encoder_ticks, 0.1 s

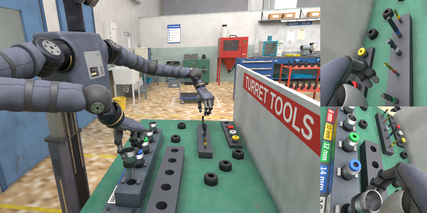R joints 38 85 -54 123 101 -48 -40, 384 -278 173, 0 0 -100, 39 92 0, 31, tips 14 22 124, 24 68 125, 6 68 125, -10 43 56, -22 42 51. L joints 46 58 -52 85 89 -56 -37, 568 315 120, 0 0 -100, -64 77 0, 41, tips 15 -19 124, 24 -74 125, 6 -75 126, -10 -40 66, -21 -39 60. Torso joints 812. Base. Camera 646 -811 494, -27 92 -29, 96 27 -4
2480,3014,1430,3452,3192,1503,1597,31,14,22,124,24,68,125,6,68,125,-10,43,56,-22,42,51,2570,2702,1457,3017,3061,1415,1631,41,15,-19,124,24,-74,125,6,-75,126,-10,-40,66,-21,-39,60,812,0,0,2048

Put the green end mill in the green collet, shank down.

2482,3015,1431,3454,3193,1501,1599,17,17,48,117,22,55,121,5,56,121,-10,42,56,-21,42,51,2569,2703,1458,3018,3062,1416,1630,41,15,-19,124,24,-74,125,6,-75,125,-10,-40,66,-21,-39,60,812,0,0,2048
